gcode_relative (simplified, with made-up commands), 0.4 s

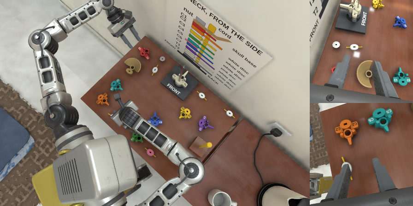R 236 199 91, -11 50 -86, 98 22 0, 40. L 443 408 187, 19 -66 -73, -96 -27 0, 40. Base. Camera 263 -67 1117, 12 19 -97, 86 -52 0

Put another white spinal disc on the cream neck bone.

T1 G91 G1 X-42.8 Y0.1 Z-16.9 A-0.7 B-0.3 C11.1 S39.9
